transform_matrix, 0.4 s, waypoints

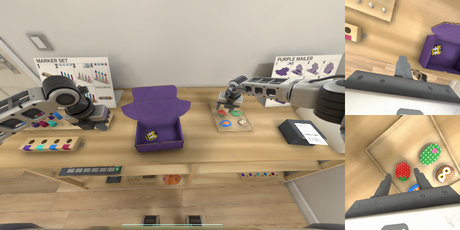R 596 -304 853, 23 -9 -97, -35 -94 0, 60. L 385 277 961, 17 2 -99, 11 -99 0, 0. Base. Head 0 49. Camera 118 0 1341, 66 0 -75, 0 -100 0
right matrix: 0.908 -0.349 0.231 0.596 -0.338 -0.937 -0.089 -0.304 0.247 0.003 -0.969 0.853; gripper: 0.060
left matrix: 0.980 0.108 0.170 0.385 0.106 -0.994 0.021 0.277 0.171 -0.002 -0.985 0.961; gripper: 0.000
base: 0.000 0.000 0.000
head: 0.001 0.847

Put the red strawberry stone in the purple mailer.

right matrix: 0.908 -0.348 0.232 0.597 -0.337 -0.937 -0.088 -0.303 0.248 0.002 -0.969 0.822
left matrix: 0.980 0.108 0.170 0.385 0.106 -0.994 0.021 0.277 0.171 -0.003 -0.985 0.961
